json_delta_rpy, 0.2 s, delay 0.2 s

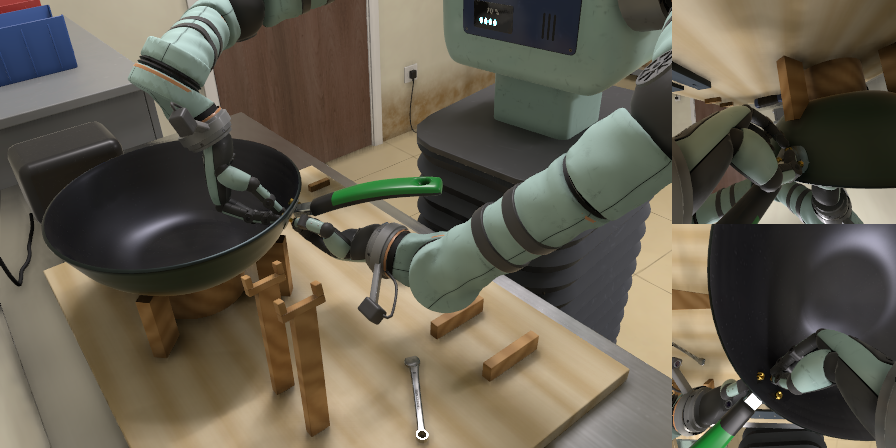R 498 -48 1006, -51 72 -46, 30 -36 -88, 0, tips 12 38 103, 18 44 105, 4 44 105. L 485 -34 995, 49 -73 48, 36 67 65, 1, tips 16 -28 90, 16 -47 92, 6 -37 56. Base. Camera 831 484 1397, -52 -65 -56, -75 66 -7

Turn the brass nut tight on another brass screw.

{"left": {"position": {"x": -0.2, "y": -0.2, "z": 0.2}, "rotation": {"roll": -8.8, "pitch": 14.7, "yaw": -9.2}, "grip": 0.10, "thumb": {"thumb_x": 0.3, "thumb_y": -1.5, "thumb_z": 0.0}}}
